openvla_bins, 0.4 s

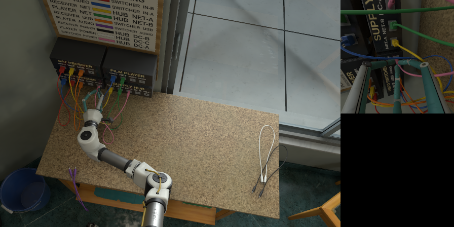R -355 -105 1398, -4 -75 66, -67 51 54, 8, tips 0 -13 200, 7 5 198, -7 5 199. Base. Camera 1419, 8 -44 -89

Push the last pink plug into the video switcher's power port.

129 125 129 128 128 128 0 128 128 128 128 128 128 128 128 128 128 128 128
